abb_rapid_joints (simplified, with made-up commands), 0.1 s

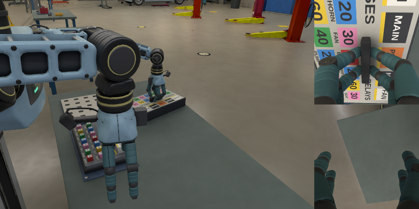R joints 26 121 -18 123 -61 85 110, 333 -396 274, 0 0 -100, 0 100 0, 112, tips 19 -66 131, 19 66 131, -19 66 131, -19 -66 131. L joints 85 42 -103 57 -84 74 -47, 583 351 48, 0 0 -100, 47 -88 0, 6, tips 18 10 129, 19 -13 131, -19 -13 130, -19 10 130. Torso joints 706. Base. Camera 313 -769 599, 21 86 -46, 97 -23 2
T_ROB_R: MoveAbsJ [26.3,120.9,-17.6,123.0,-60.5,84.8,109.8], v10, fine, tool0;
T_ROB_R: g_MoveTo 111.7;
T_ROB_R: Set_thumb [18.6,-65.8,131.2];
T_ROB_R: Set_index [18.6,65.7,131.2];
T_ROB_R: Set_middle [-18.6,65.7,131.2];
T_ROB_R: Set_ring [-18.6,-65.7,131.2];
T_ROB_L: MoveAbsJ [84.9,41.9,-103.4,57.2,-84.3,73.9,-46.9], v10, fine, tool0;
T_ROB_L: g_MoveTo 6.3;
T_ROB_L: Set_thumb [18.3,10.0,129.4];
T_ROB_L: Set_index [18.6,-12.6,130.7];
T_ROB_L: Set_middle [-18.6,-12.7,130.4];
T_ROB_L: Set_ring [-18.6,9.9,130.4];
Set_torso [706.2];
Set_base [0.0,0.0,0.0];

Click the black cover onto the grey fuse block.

T_ROB_R: MoveAbsJ [26.6,120.9,-17.8,123.1,-60.5,84.7,109.7], v20, fine, tool0;
T_ROB_L: MoveAbsJ [88.1,43.7,-102.8,60.2,-84.4,76.9,-45.8], v150, fine, tool0;
T_ROB_L: g_MoveTo 0.0;
T_ROB_L: Set_thumb [18.4,-26.1,99.4];
T_ROB_L: Set_index [18.6,37.6,74.9];
T_ROB_L: Set_middle [-18.6,36.6,75.7];
T_ROB_L: Set_ring [-18.6,-39.1,74.6];
Set_base [-0.1,0.0,0.0];
